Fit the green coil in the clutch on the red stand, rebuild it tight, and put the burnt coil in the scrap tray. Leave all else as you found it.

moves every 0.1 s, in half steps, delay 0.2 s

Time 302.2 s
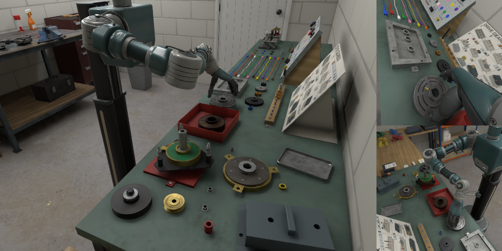C530 R533618520500600500596500529096t515488623i521606624m504606625r487607621l472604602e492559431

R499502503
Re498498501
Re496494502
Re496488502
Re497488504
Re495486504
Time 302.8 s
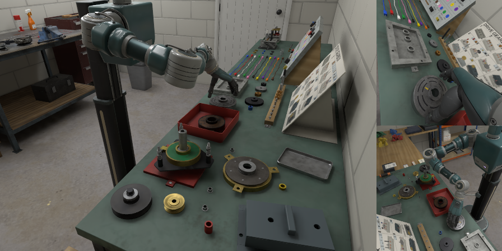C530 R533618520500600500596500529096t515488623i521606624m504606625r487607621l472604602e491559431

Re494484505
Re494480505
Re494480505
Re494482505
Re494484505
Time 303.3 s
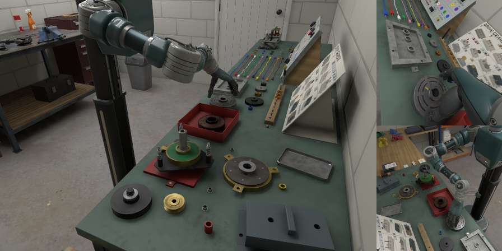C530 R533618520500600501596500529096t515488623i521606624m504606625r487607621l472604602e490555432

R498500501e494486505
R500498500e495486504
Re497490504
Re497494504
R499498503
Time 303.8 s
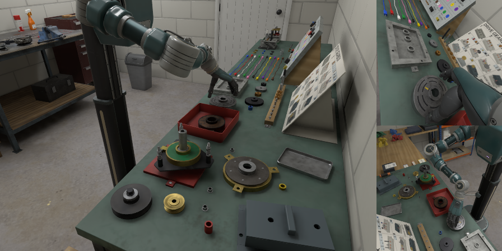C530 R533618520500600500596500529096t515488623i521606624m504606625r487607621l472604602e489550433

hold
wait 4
Rt500499500i500501500m500501500
Rt500494498i500507497m500504498r500502499
Rt500486493i500516491m500512493r500508496l500504497
Rt500481488i500521486m500519488r500514491l499511492
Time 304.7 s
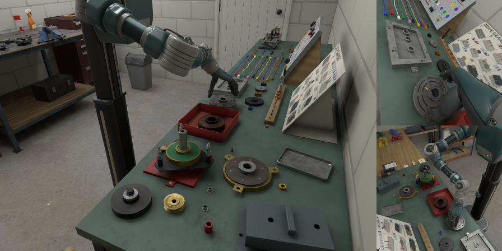C530 R533618520500600501596500529096t515488623i521606624m504606625r487607621l472604602e488550434

Rt502483486i500518486m500519486r501515489l499515488
Rt501489490i500511489m500513489r501515488l498515486
Rt499495494i500504494r500511491l499509491
Rt499498498
Rl499504495
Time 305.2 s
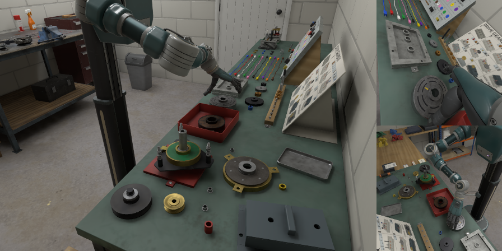C530 R534618520500600501596500529096t516465608i521628609m503628610r488624610l471618591e488550434

R499512503t500501500r500499501l500502498
R497536504t500504503i500498502m501499501r500498502
R497552504t500501500i500500501m501500500
R497548504t500502502i500499501m500499501
R499534503t500504503i500497502m500498501
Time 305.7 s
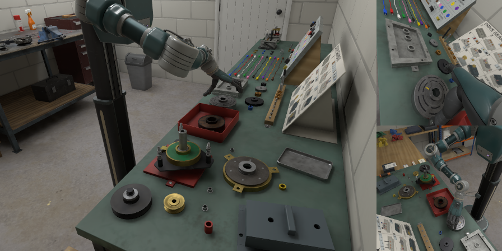C530 R534621520500600500596500529096t515465607i521629607m504630608r487629606l470623586e488551434

R499524503t500506504e498508505
R498518501t500499499i500500501m500499501
Rt500498499
Rt500496498m500500501
R499498503
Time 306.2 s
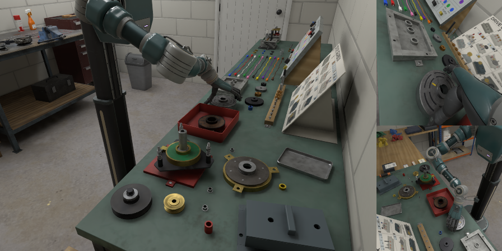C530 R533630520500600500596500529096t515470610i521626610m504628609r487629606l470623586e486556436

Rt500502503i500494505m500496504r500495504l501496505
Rt500505504m500495504
Rt500505504i500493505m500495504r500495504l501496504
Ri500493505m500495504r500495504l501496504
Ri500498501m500495504r500496504l501496504
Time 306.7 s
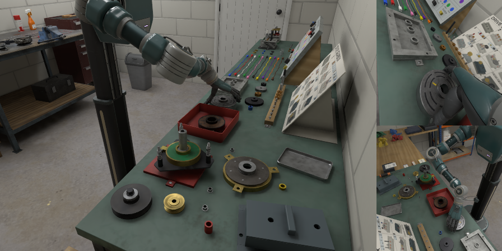C530 R533630520500600500596500529096t515470612i521623613m504624614r488624610l471620590e486556436

Rt500501501i500499500m500495504r500495504
Rt500502501m500497502r500495504l500495504
Rt500503502m500499500r500494504l500495504
Rt500504502m500500499r500494504l500495504
Rt500504502r500499500l500495504
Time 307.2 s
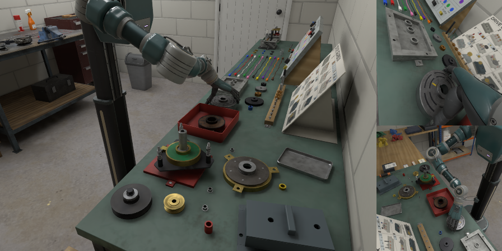C530 R534630520500600500596500529096t515473615i521621614m504620618r488618616l472613596e486556436

Rt500504502l500495504
Rt500503502l500496503
Rt500503502l500494504
Rl500495503
Rt500503502
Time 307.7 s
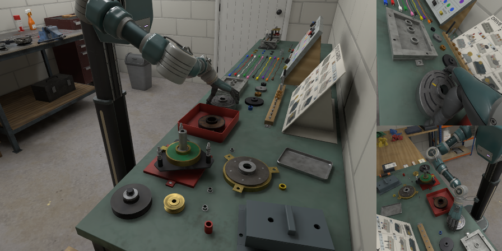C530 R533630520500600500596500529096t515479618i521621614m504621617r487617616l472606601e486556436

Rt500500499m500499501r500499500l500509494
Rt500504501i500497501m500498500
Rm500498501
Rt500506502i500496502m500497501
Rt500506503l500501499
Rt500507503m500497501
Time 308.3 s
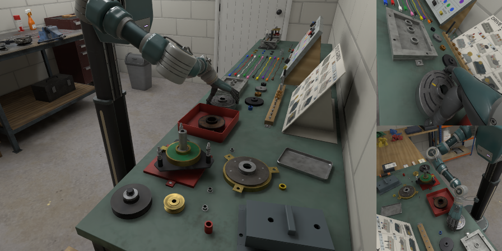C530 R533630520500600500596500529096t515481619i521619615m504619617r487616616l472612597e486556436

hold
Ri499497502
Rt500510503i499495502m500496501
Rt500511503r500499501
Rt500512504i500494503m500495502r500498501
Rt500513504i500494503
Rt500514504i500493504m500494502r500497501
Rt500515504i499492504l499501499
Rt500516504i499491504
Rt499517505m501493502
Rt499518505i500490504r501497501
R499498503t499519505
R499494503t500521505i500490504m500492502
R499484503t500522505i499489504m500492502r500496501
R499472503t500523505
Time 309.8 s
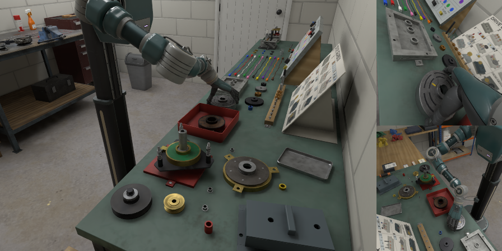C530 R533630520500600501596500529096t515483620i522618616m504619618r487615616l473608599e486556436

R501458502t499524505m501491502
R499450503t499525505i499488505
R499448503t499526505e512470492
R499456503t499527505i499487505m501490502e511474495
R499472503t499528505i499486505r501496502e505484497
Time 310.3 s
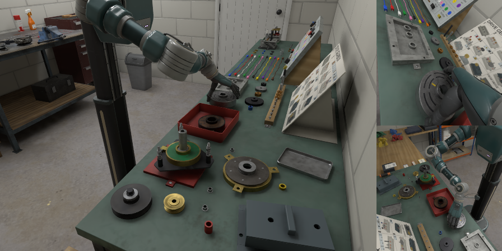C530 R533623520500600501596500529096t515484620i521618616m504618618r487615616l472608599e487553435

R498488501t499529505e502494499
Re500498500
Rt500530505r501494502
hold
R497488499
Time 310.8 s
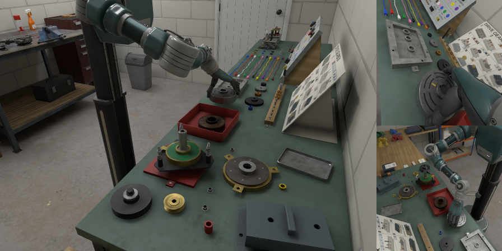C530 R533619520500600500596500529096t515484620i522618616m504618618r487615617l472608599e488550434

R493474490500498500500
R487456473500494500500
R480446450500488500500e483450442
R472446429500484500500e466442421
R463456411500480500500e448438407
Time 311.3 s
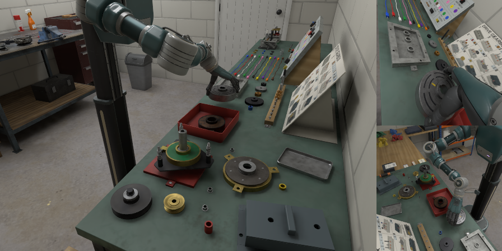C530 R532614516499600501595500531096t516484620i522618616m504618618r487615617l472609599e487548431

R456464401500478500500t498529505m501489503e430440403
R456468397500476500500e418438405
R457466399500476500500e415430417
R457468399500476500500e410422426
R458466400500476500500
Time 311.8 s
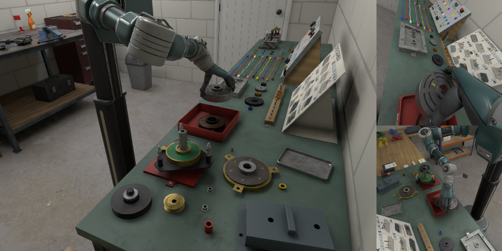C530 R523605493500600501588500548096t516484620i522618616m504618618r488615617l472609599e473534409

R457468399500476500500
R458468400500476500500
R459470398498476501500e401432466
R461470399498478501500e397454472
R462474400501478502500e388496475
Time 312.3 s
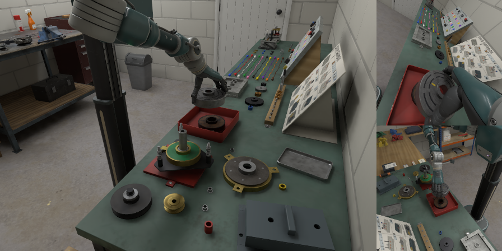C530 R512598467500600501575500566096t516484620i522618616m504618618r488615617l472609599e450515393

R461478401501478502500
R458484400501476502500
R457488399498476501500
R456492397498476501500
R456494397500476500500t497529505r501493503
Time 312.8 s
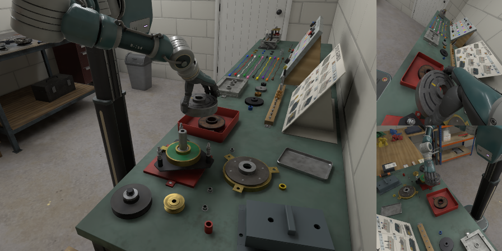C530 R502594441499600502561499579096t516484620i522618616m504618618r488615617l472609599e423514388

R456496397500474500500
R460496404498476501500e471504505
R468494422498482501500e484500503
R477494449498488501500t498529505i499487505r500492503e495498503
R487494478
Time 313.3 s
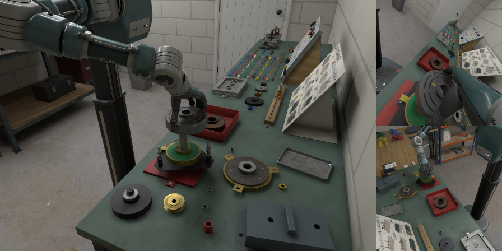C530 R491593415499600502544499590096t515484620i522618616m504618618r488615617l472609599e408517389

R496494495
hold
hold
R500516504499500498500
R498536505498500496500
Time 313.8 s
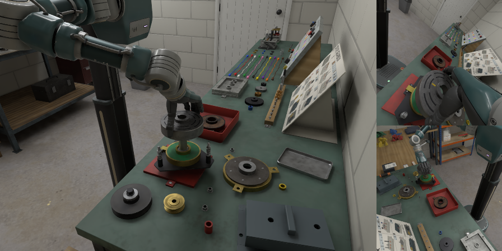C530 R489593410498600501541500591096t515484620i522618616m504618618r487615617l472610599e407517389

R497544504
R499534503
R499536503
R498542505
R499544503t499530505i498487505r501492503
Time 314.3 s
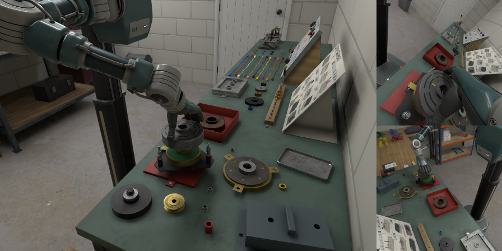C530 R489603410499600501541500591096t515484620i522618616m504618618r487615617l472610598e409519389

R499538503
R500530504
R497522504r501493502e517502498
R497510504e511498499
Re504500500
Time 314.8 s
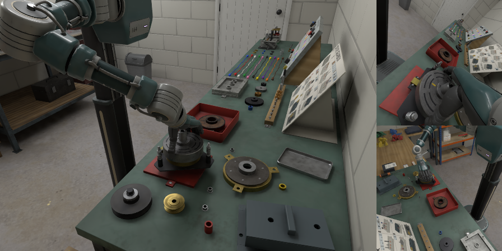C530 R489614410499600501541500591096t515484620i521618616m504618618r487615617l472610598e413522388

Rr501492503
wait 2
R499500503t499515504i499494503m500495501r501496502
Rt500501500i500500501m500500501r500500499l500500501
Rt500499500i500501499m500501499r500501499l500501499
Rt499499500i500501499m500502499r500502499l500502498
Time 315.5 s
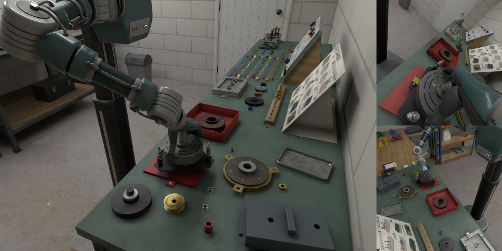C530 R489615410500600501541499591096t515484620i521618616m504618618r487615617l472610598e415522388

R499498503t501499499i500501498m500502498r500502499l500503498
Rt499498499i500503498m500503498r500503498l500503498
Rt502490493i500509492m500507493r500510492l500509492
Rt498487491m500507494r500510492l499509491
Rt499490493i500505496r500508493
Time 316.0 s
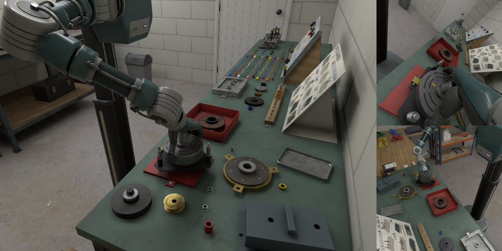C530 R489615410500600501541500591096t516480618i521621614m504621617r487618615l472613596e415522388

Rt499492494i500500501l499505495
Rl499503496
Rt500498498
hold
hold
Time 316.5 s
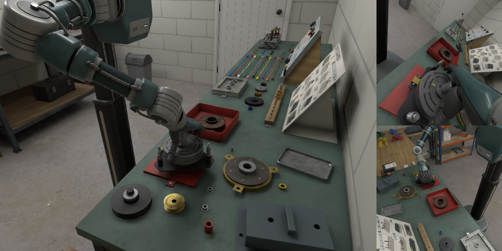C530 R489615410500600501541500591096t515467609i521628609m504628611r487628607l470623586e415522388

Rl500500501
R499498503
R499494503
R499488503
R499480503
R499470503
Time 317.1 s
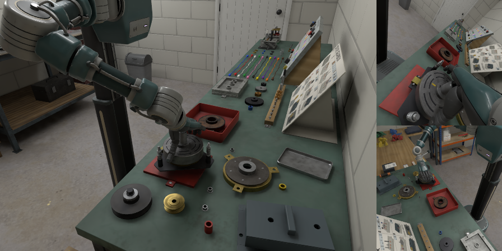C530 R489615410500600501541500591096t515465608i521627609m504628611r487628607l470623586e415522388

R497472504
R499482503
hold
hold
hold
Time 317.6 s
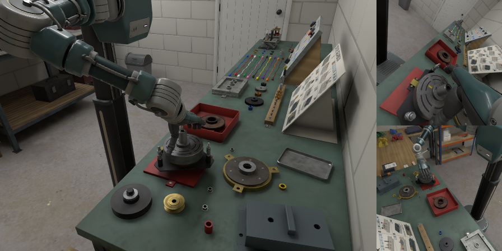C530 R489610410500600500541500591096t515465608i521627609m504628611r487628607l470623586e412521388

R500476504498510501500
R502452504498520501500
R513428500500534500500
R530426497500544500500
R557440490500554500500
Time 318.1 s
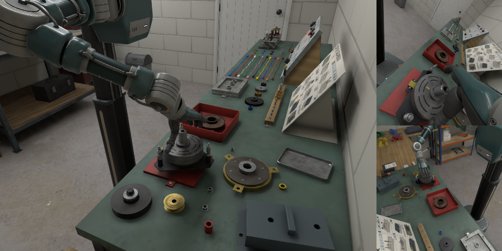C530 R490606410499600500546500589096t515465608i521627609m504628611r487628607l470623586e409520388

R582462485500560500500
R601482479500564500500
R612494479500564500500e578476495
R614502478500566500500e588478497
R611508477499566498500
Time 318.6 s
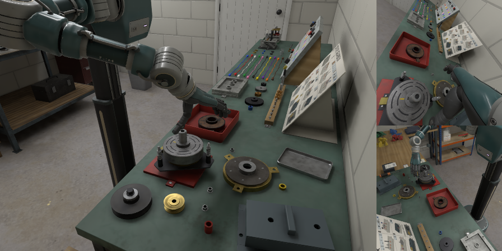C530 R505593406499600500581501558096t515465608i521627609m504628611r487628607l470623586e411517388

R598526481497564499500e588500506
R585542483497562499500e582518509
R568570489500558500500
R551588491499552498500
R531586496499540498500e546560513
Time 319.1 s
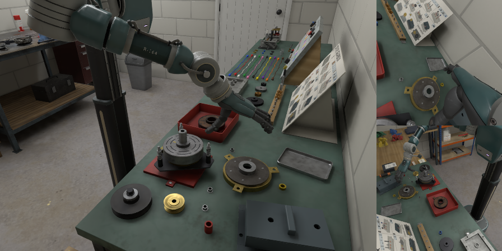C530 R531598400499600500600501507096t515465608i521627609m504628611r487628606l470623586e433514389

R517570498497526499500e535554512
R506542499e517534507
R501516502497504499500e506512504
hold
hold
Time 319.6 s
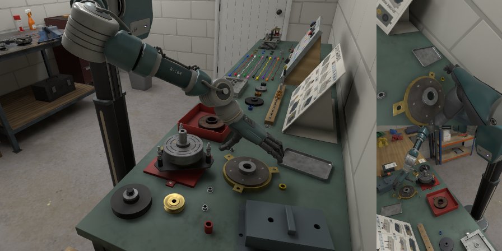C530 R540615399499600500597501477096t515465608i521627609m504628611r487628606l470623586e445525392

R499500503500500500500
hold
hold
Rt500501501
Rt500504504i501495505m501497502r500493504
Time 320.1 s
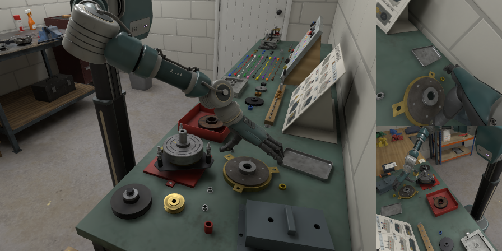C530 R540616398500600500597500477096t515465608i521627609m504628611r487628606l470623586e445526392

Rt501511509i502487510m502491507r500461509l501483513
Rt500517512i502485511m502484511r501423489l505446518
Rt499518511i502485510m502482512r503424460l508422492
Rt501512507i501489506m501487508r503455453l507437462
Rt501506503r502488470
Rt500502501
